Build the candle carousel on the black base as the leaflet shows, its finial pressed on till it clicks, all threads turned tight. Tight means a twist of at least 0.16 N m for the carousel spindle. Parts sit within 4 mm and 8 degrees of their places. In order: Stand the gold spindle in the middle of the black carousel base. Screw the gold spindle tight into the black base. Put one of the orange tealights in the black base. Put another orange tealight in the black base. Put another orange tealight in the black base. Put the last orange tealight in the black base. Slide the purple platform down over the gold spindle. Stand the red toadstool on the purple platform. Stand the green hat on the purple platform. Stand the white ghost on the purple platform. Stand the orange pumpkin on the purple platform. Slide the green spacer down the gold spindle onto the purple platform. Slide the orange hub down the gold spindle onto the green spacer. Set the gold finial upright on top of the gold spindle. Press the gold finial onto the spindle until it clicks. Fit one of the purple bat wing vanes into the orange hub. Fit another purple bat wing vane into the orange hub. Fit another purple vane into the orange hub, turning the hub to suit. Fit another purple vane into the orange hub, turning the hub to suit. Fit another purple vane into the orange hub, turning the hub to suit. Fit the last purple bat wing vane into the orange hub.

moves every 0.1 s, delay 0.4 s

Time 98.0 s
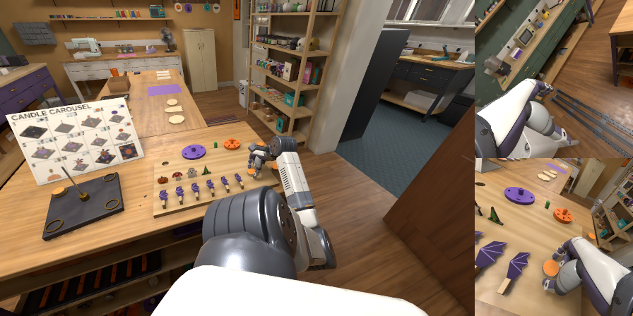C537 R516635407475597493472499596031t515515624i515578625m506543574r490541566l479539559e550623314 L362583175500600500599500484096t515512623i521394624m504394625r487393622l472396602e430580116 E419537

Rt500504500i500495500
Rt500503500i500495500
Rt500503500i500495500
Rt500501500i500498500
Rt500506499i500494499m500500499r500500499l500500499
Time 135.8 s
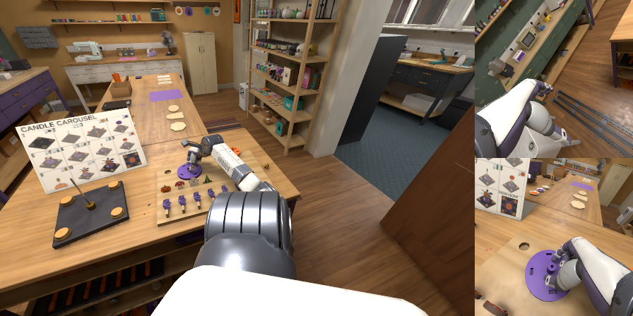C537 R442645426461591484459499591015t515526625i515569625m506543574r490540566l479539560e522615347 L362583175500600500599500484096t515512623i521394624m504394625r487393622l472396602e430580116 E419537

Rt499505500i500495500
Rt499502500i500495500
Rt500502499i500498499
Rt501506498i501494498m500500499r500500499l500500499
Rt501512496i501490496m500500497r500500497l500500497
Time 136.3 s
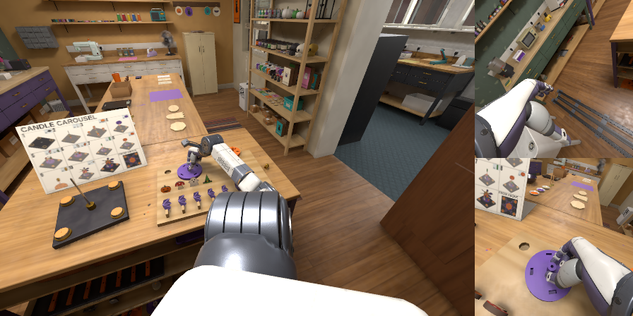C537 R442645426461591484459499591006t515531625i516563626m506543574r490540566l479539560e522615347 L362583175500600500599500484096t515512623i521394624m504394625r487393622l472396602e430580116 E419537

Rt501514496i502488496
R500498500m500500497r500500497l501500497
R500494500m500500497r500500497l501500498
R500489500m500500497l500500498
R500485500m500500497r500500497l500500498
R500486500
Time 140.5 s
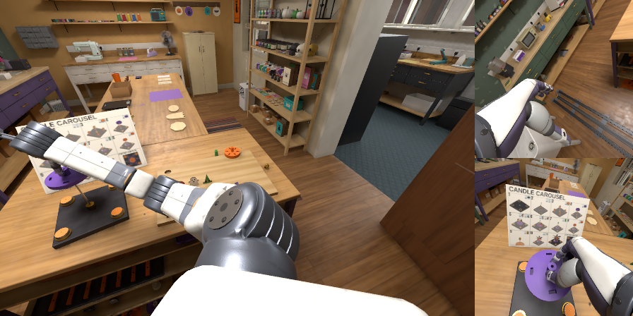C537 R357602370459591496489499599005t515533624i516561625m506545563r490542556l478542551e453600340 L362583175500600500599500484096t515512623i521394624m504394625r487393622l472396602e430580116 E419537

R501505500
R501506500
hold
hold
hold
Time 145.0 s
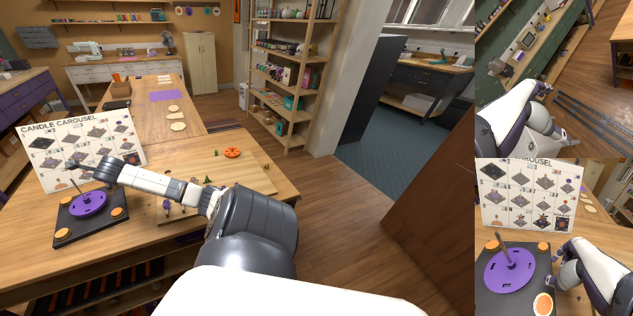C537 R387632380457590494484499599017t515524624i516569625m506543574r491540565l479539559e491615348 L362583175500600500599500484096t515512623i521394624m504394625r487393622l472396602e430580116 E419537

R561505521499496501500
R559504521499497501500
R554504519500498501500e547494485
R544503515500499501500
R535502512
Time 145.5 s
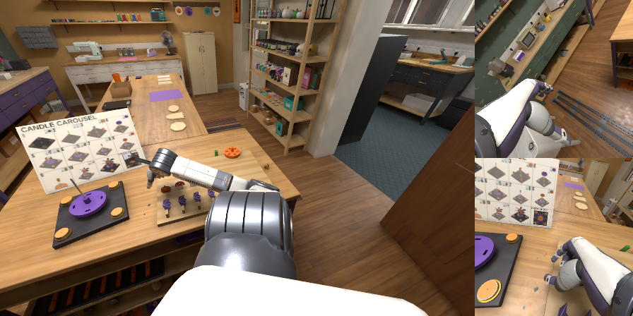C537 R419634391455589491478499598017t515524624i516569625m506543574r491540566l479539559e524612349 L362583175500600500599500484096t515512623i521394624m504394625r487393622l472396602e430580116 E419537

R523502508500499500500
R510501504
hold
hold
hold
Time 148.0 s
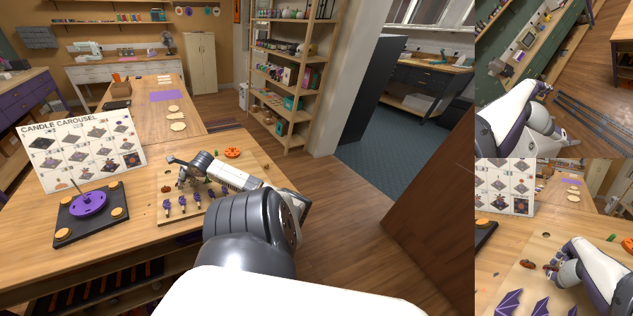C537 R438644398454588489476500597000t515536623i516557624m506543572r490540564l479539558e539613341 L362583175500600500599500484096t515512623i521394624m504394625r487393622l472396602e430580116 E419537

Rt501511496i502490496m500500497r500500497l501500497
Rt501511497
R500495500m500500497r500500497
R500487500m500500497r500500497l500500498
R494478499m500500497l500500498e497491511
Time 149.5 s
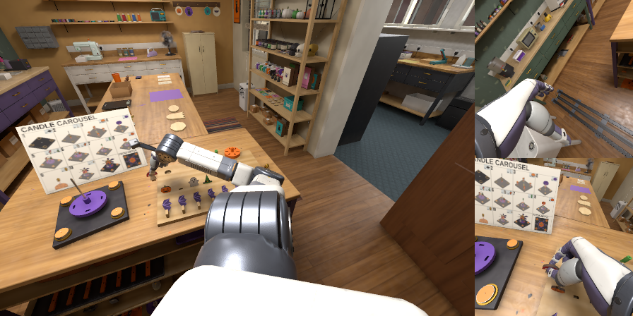C537 R408625393455588486470500595000t515539623i517555624m507544564r490541557l479541552e516603358 L362583175500600500599500484096t515512623i521394624m504394625r487393622l472396602e430580116 E419537

R431505484500494501500
R434505485500495501500
R439505486500496501500
R451506489
R465508491
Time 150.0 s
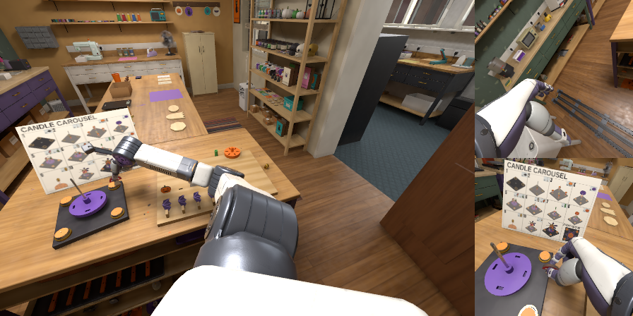C537 R374626385457588481458500591000t515539623i517555624m507545563r490542556l478542551e484605355 L362583175500600500599500484096t515512623i521394624m504394625r487393622l472396602e430580116 E419537

R480509494501499500500
R491507497
R497503499500500501500
hold
hold
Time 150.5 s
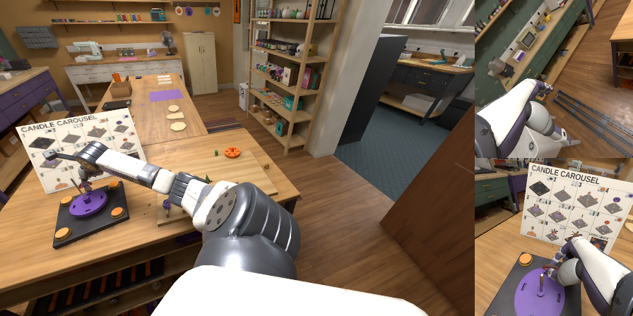C537 R352629381458588479455499589000t515539623i517555624m507545563r490542556l478542551e463603347 L362583175500600500599500484096t515512623i521394624m504394625r487393622l472396602e430580117 E419537

hold
R500502499500505500500t502508497i500491497r500501500
R501503499500508499500
R501503499500506499500
R500503499
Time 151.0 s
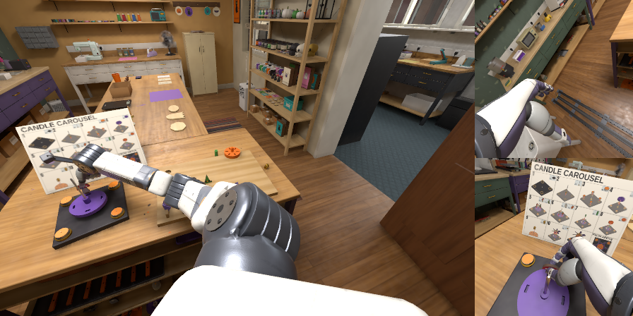C537 R351630381457588479455499589000t515539623i517555624m507545563r490542556l478542551e462603346 L362583175500600500599500484096t515512623i521394624m504394625r487393622l472396602e430580116 E419537

R500504500500501500500
R500506500
R500507500
R500508499
R500507500
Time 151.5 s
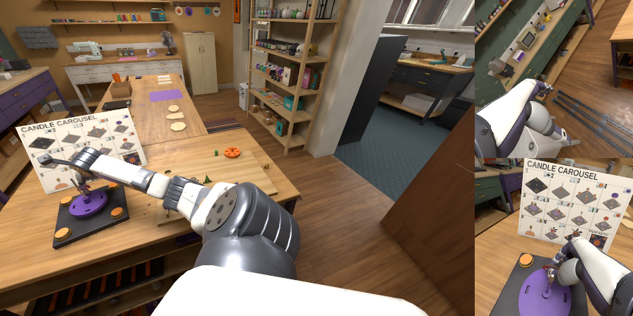C537 R351631380456588483462499592000t516539623i516555624m507545563r490543556l478542551e462604345 L362583175500600500599500484096t515512623i521394624m504394625r487393622l472396602e430580116 E419537

hold
hold
Rt499508498
hold
R500499500
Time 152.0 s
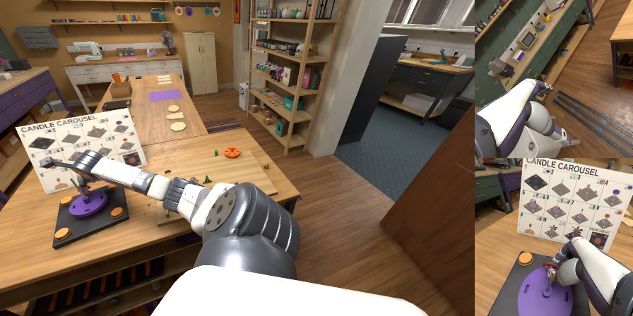C537 R352634380456588483462499593000t517539623i516555625m507545563r490543556l478542551e462605344 L362583175500600500599500484096t515512623i521394624m504394625r487393622l472396602e430580116 E419537

R500496500
R500493500
R499490500
R500491500
hold
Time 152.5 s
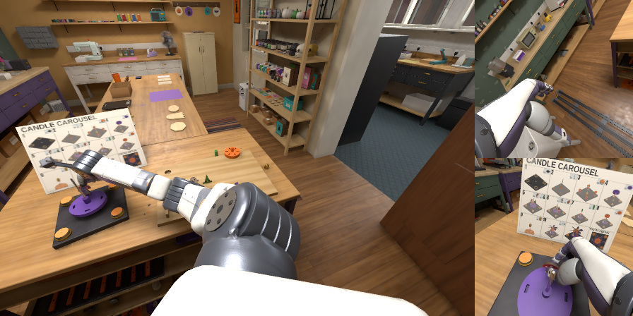C537 R352633380457588483462499593000t516539624i516555625m507545563r490543556l478542551e462605344 L362583175500600500599500484096t515512623i521394624m504394625r487393622l472396602e430580116 E419537

hold
hold
R500505501500495501500
R500509501501492502500
R501508501501493502500
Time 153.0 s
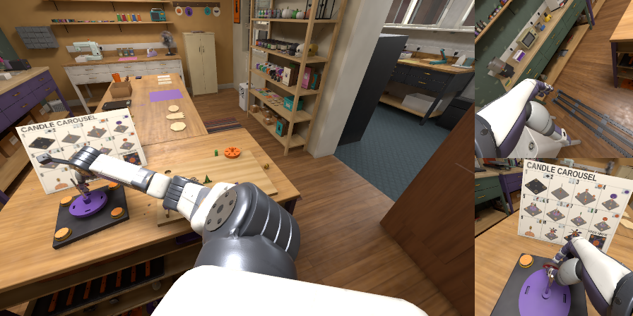C537 R352630380456588483462499593000t516539624i516555625m507545563r490543556l478542551e462604345 L362583175500600500599500484096t515512623i521394624m504394625r487393622l472396602e430580116 E419537

R500505500
R500504500
R500505500
R500506500
R500507500
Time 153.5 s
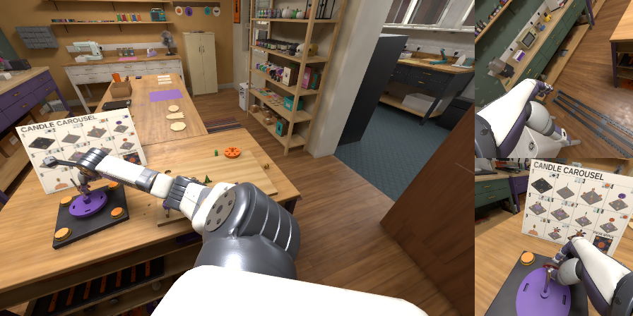C537 R352633380456588480454498589000t516539624i516555625m507545563r490543556l478542551e464605345 L362583175500600500599500484096t515512623i521394624m504394625r487393622l472396602e430580116 E419537

hold
R500502500
hold
hold
Rt499506498i501492497
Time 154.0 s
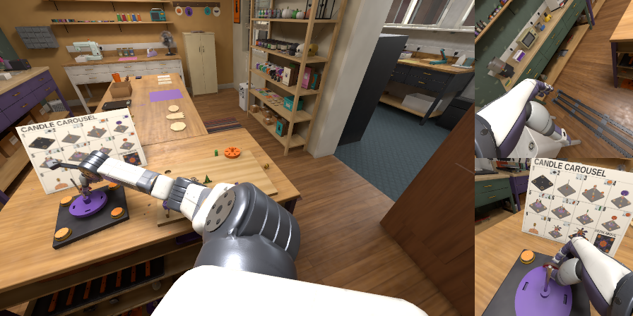C537 R352636380456588480454498589000t516539624i516555625m507545563r490543556l478542551e464605345 L362583175500600500599500484096t515512623i521394624m504394625r487393622l472396602e430580116 E419537

Rt500502499i501497499
Rt500499500i500501500
Rt500497500i499503500
Rt500496500i499504500
hold
Rt500497500i500503500m500499503r500499502l500499502
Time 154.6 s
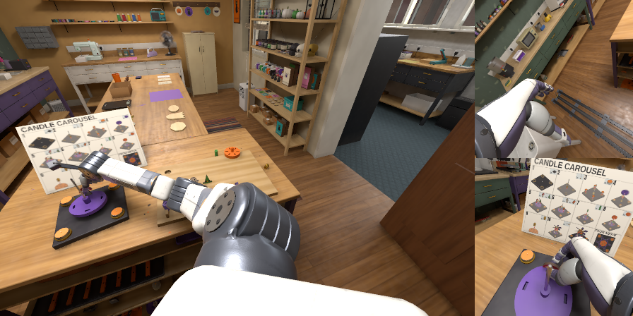C537 R352636380456588480454498589000t516538624i516556625m507545563r490543556l478542551e464605345 L362583175500600500599500484096t515512623i521394624m504394625r487393622l472396602e430580116 E419537

Rt500497500i500502500m500500504r500499504
R500499500i500502501m500499508l501498506
R502491501t499498501m500500505r500499506l500499503
R506481503m500501504l501498504
R513478505i499500500m500500502r500499505l501499503e512494513
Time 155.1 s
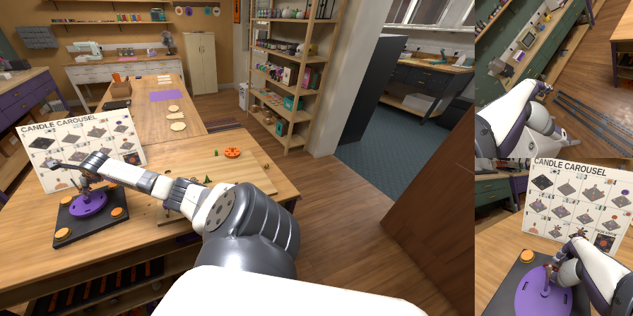C537 R352636380456588480454498589003t516534624i516560625m507544564r490542557l478542552e464605345 L362583175500600500599500484096t515512623i521394624m504394625r487393622l472396602e430580116 E419537

R522481506500500499500m500500502r500500502l501499503
R535487508500501498500i500501500r500500502
R547491511501501498500m499500502l500500501
R556493513502502496500
R560494514502502494500
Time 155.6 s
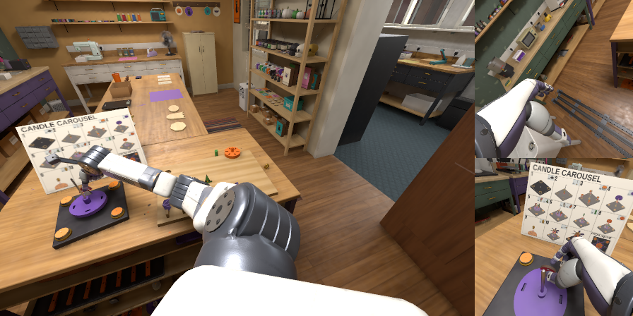C537 R355629382456588480455497589007t515531625i515562626m507544571r490541565l479539558e469604349 L362583175500600500599500484096t515512623i521394624m504394625r487393622l472396602e430580117 E419537

R561496514503503492500m500499501
R562498514503504491500
R561500513504505490500e550478516
R561501514504505489500
R561503514504505488500
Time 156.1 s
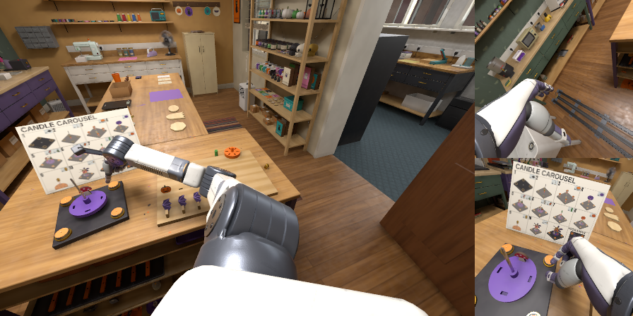C537 R381625388462591484458498591007t515531625i516563626m506544573r490541566l479539559e493602359 L362583175500600500599500484096t515512623i521394624m504394625r487393622l472396602e430580116 E419537

R561505514504505488500
R561507514505505489500
R561509514505505489500
R562511515504505490500
R562512515503504491500
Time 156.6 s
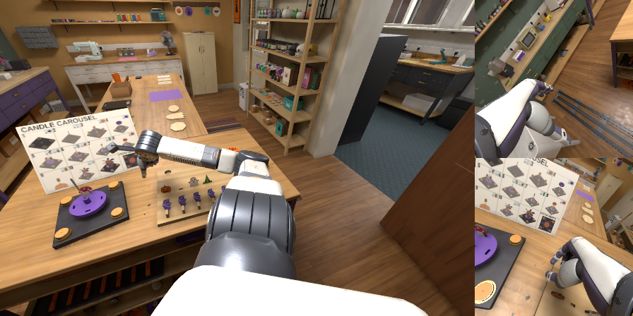C537 R413626395477597494465498594007t515531625i516563626m506543574r490541566l479539559e517592364 L362583175500600500599500484096t515512623i521394624m504394625r487393622l472396602e430580116 E419537

R561515515503503492500
R559516514502503494500
R552516512501502496500e534508476
R544516510e529505478
R526520507501501499500e517505484
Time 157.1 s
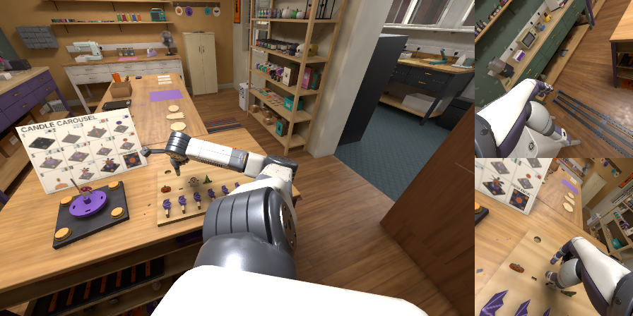C537 R444630402493600502472496596007t515531625i516563626m506543574r490541566l479539559e537598355 L362583175500600500599500484096t515512623i521394624m504394625r487393622l472396602e430580116 E419537

R511524504
R502522501
R500516500
R499509500
R500503500
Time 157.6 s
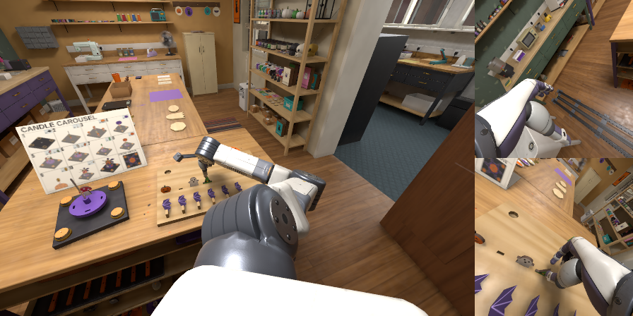C537 R465639407498600504474495596007t515531625i516563626m506543574r490541566l479539559e548601345 L362583175500600500599500484096t515512623i521394624m504394625r487393622l472396602e430580116 E419537

hold
hold
hold
Re498504498
Re494516492
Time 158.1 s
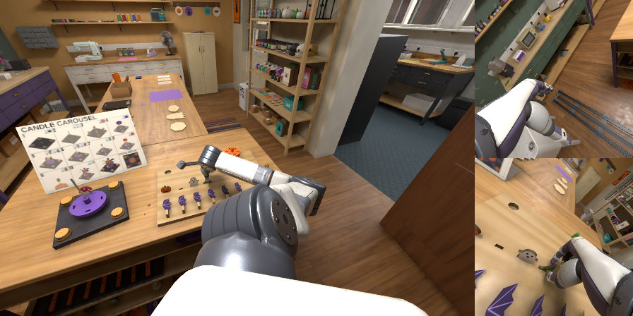C537 R466645407498600504474495597007t515531625i516563626m506543574r490541566l479539559e548603344 L362583175500600500599500484096t515512623i521394624m504394625r487393622l472396602e430580116 E419537

Re488527485
R500500500e484531482
Re481530481
Re481527483
Re487517489
hold
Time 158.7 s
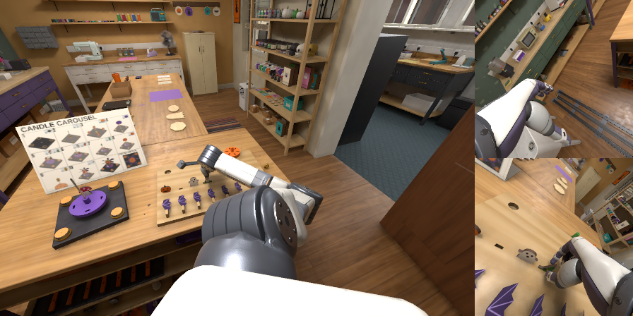C537 R466645407498600504474495597007t515531625i516563626m506543574r490541566l479539559e544612339 L362583175500600500599500484096t515512623i521394624m504394625r487393622l472396602e430580116 E419537

hold
Rt500506500i500494500
hold
Rt500506500i500494500
Rt500506500i501494500
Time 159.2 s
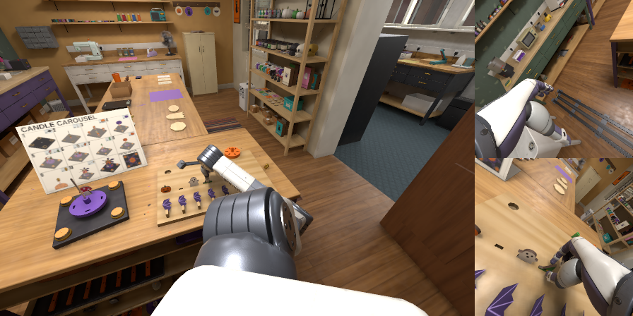C537 R466645407498600504474495597007t515531625i516563626m506543574r490541566l479539559e539619334 L362583175500600500599500484096t515512623i521394624m504394625r487393622l472396602e430580116 E419537

Rt500505500i501494500
Rt500502499i500496499
Rt501506497i501493497m500500499r500500499
Rt501511496i502490496m500500497r500500497l500500498
R500500500t502513495i502488495l501500497
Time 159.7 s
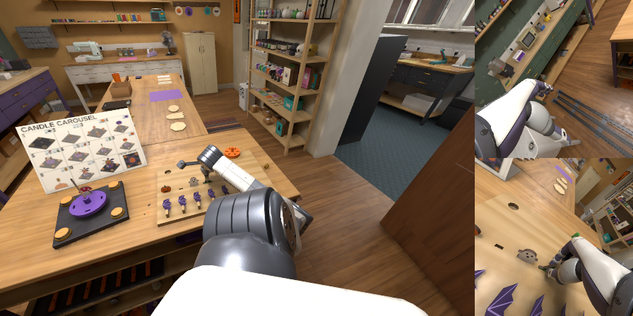C537 R466645407498600504474495597000t515538625i516556627m506543574r490541566l479539559e539619334 L362583175500600500599500484096t515512623i521394624m504394625r487393622l472396602e430580116 E419537

R500493500m500500497r500500497
R499485500m500500497r500500497l501501497
R496473499500499500500m500500497
R491465498500497500500m500500497r500500497l500500498
R477462494500493500500m500500497r500500497l500500498
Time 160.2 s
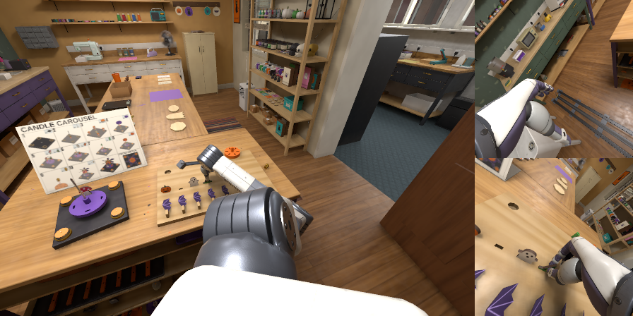C537 R466644407498600504474495597000t515539624i516555626m506543571r490541563l479539557e539619335 L362583175500600500599500484096t515512623i521394624m504394625r487393622l472396602e430580116 E419537

R461466489500487500500
R449476484500480499500m500500497r499501497l500501498
R444484482500475500500
R444491482499471500500e480482524
R445494483499469501500m500501498r500501499l500501499
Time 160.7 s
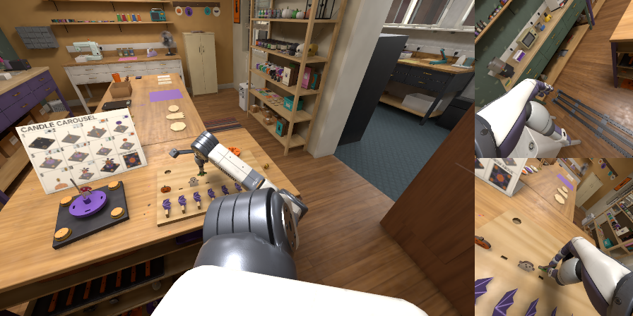C537 R457628405498600504465495593000t515539624i516555626m506544567r491541559l479540553e534614343 L362583175500600500599500484096t515512623i521394624m504394625r487393622l472396602e430580116 E419537

R448496483500468501500
R450498484500468501500
R453501485500468501500
R454503486499467501500
R455504486499467501500
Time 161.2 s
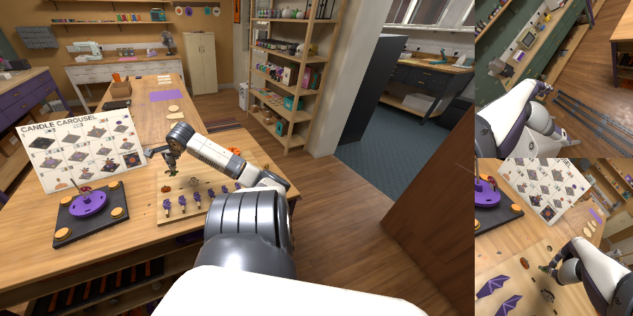C537 R429623396497600503424496565000t515539624i516555626m506545563r490542557l478541551e523605355 L362583175500600500599500484096t515512623i521394624m504394625r487393622l472396602e430580116 E419537

R455504487499468501500
R453506486500468502500
R450507485500468502500
R445508483499469501500
R441508482499470501500
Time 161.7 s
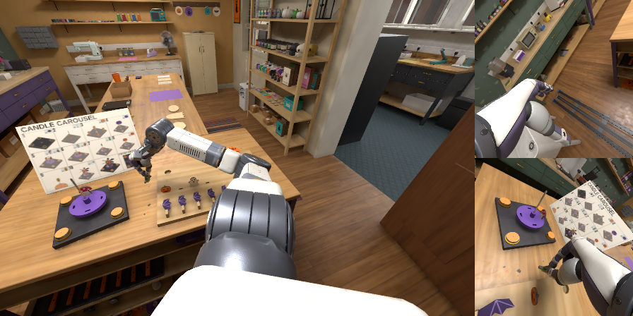C537 R406624388497600500401497514000t515539624i516555626m506545563r490542556l478541551e507596363 L362583175500600500599500484096t515512623i521394624m504394625r487393622l472396602e430580116 E419537

R442508481500476501500
R449506483501483501500
R463506488501491501500
R477508492
R489508497
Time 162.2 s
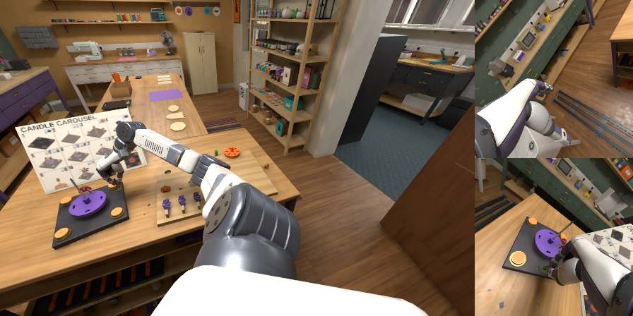C537 R378628380496600496407495463000t515539624i516555626m506545563r490542556l478541551e472594357 L362583175500600500599500484096t515512623i521394624m504394625r487393622l472396602e430580116 E419537

R495504499500500500500
R498501500
hold
hold
hold
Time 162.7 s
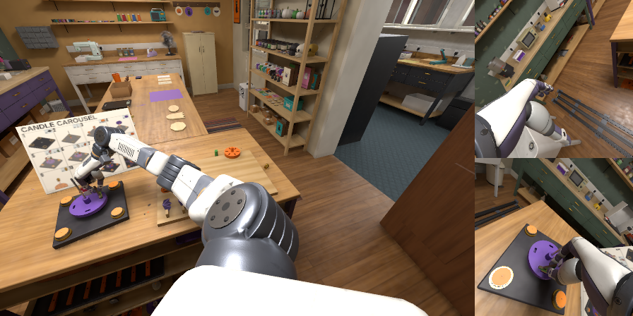C537 R367631376496600497411495455000t515539624i516555626m506545563r490542556l478541551e458590351 L362583175500600500599500484096t515512623i521394624m504394625r487393622l472396602e430580116 E419537

hold
R501501501500501502500
R501503501500501504500
R501504501500501503500
R500503500
R500503500
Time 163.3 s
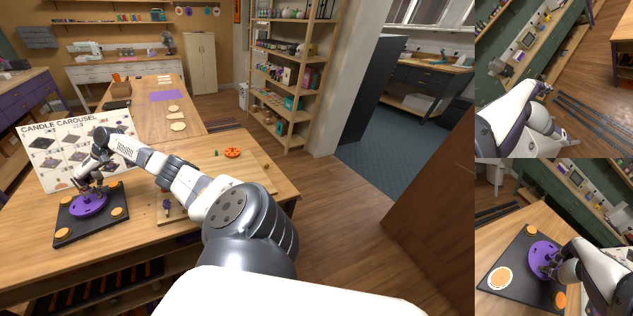C537 R366631376496600497411495455000t515539624i516555626m506545563r490542556l478541551e459591351 L362583175500600500599500484096t515512623i521394624m504394625r487393622l472396602e430580116 E419537

R499505500
R500506500
R500507500
hold
hold
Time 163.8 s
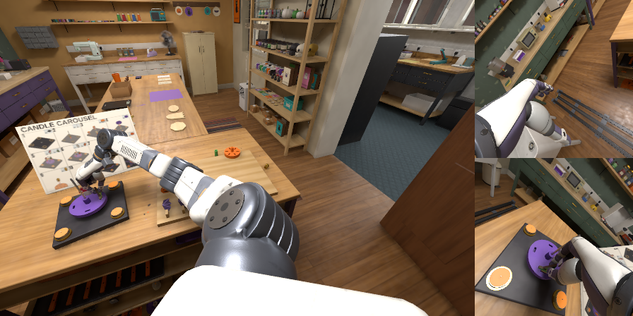C537 R367633376492600497410492456000t515539624i516555626m506545563r490542556l478541551e460593351 L362583175500600500599500484096t515512623i521394624m504394625r487393622l472396602e430580116 E419537

hold
Rt501506498i501494498
Rt500501500i500499500
Rt500498500i500502500
Rt500496500i499504500
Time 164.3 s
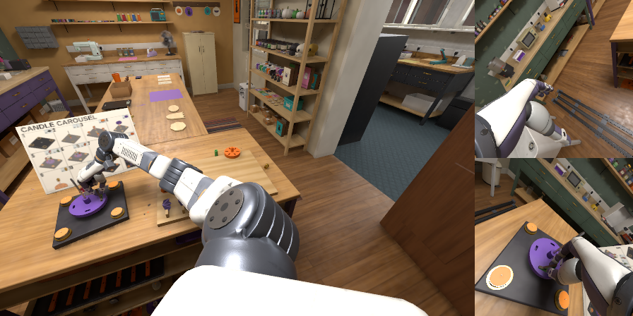C537 R366635376492600497410492456000t515539624i516555626m506545563r490542556l478541551e460593351 L362583175500600500599500484096t515512623i521394624m504394625r487393622l472396602e430580116 E419537

Rt500493500i499508500m500500502r500499502l500499501
Rt500493500i499507500m500499505l501497503
Rt500496500m500499504r500499506l500498505
Ri500501500m500499506r500499504l500499503
R500494500m500500505l500500502
